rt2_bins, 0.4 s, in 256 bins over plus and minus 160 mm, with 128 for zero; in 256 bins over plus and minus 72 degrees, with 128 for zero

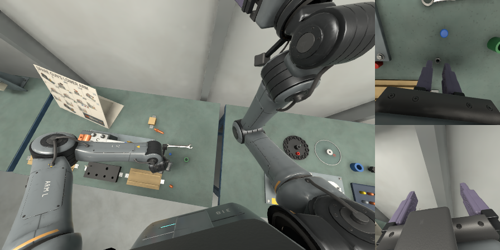R 538 -240 669, 99 0 -14, 0 -100 0, 94. L 247 115 37, 0 0 -100, -50 -86 0, 24. Base. Camera 211 -11 827, 30 -7 -95, -21 -98 0

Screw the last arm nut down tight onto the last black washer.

0 128 128 128 128 128 128 0 132 126 109 128 127 110 255 128 128 128
